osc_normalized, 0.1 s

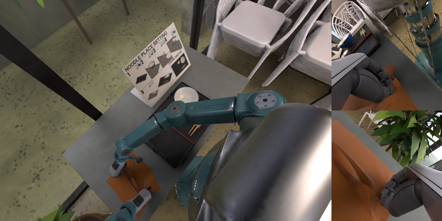R 492 157 811, 0 0 -100, 25 97 0, 0, tips 17 48 117, 20 57 122, 4 59 122. L 314 202 819, 0 0 -100, 22 98 0, 0, tips 14 -45 122, 21 -58 125, 4 -56 124. Base. Camera 222 61 1681, 23 -33 -91, -89 -46 -6

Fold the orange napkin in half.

[0.000, 0.000, 0.000, 0.000, 0.000, 0.000, 1.00, -0.005, -0.023, 0.014, -0.001, 0.010, 0.012, 0.000, 0.000, 0.006, 0.000, 0.000, 0.000, 0.000, 0.000, 0.000, 1.00, 0.000, 0.000, 0.000, 0.000, 0.000, 0.000, 0.000, 0.000, 0.000, 0.000, 0.000, 0.000]
